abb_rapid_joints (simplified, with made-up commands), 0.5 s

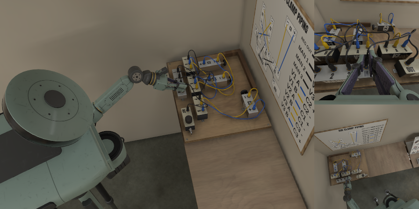R joints -107 64 74 112 82 59 28, 690 284 92, 79 -36 -50, -40 -92 3, 11. Torso joints 618. Base. Camera 244 -646 1326, 19 58 -80, 88 -45 -12
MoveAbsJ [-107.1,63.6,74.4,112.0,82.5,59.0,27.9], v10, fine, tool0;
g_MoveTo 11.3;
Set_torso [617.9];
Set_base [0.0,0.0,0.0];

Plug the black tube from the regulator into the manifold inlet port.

MoveAbsJ [-108.4,61.2,75.9,111.4,82.4,58.8,30.6], v40, fine, tool0;
g_MoveTo 0.0;
Set_base [-0.2,0.1,0.0];
